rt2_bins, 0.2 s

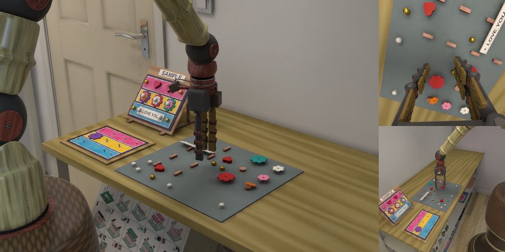R 542 311 76, 0 1 -100, 65 76 1, 52. Base. Camera 83 -966 716, 29 87 -39, 95 -32 -3

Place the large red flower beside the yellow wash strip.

0 144 104 123 128 128 128 155 128 128 128
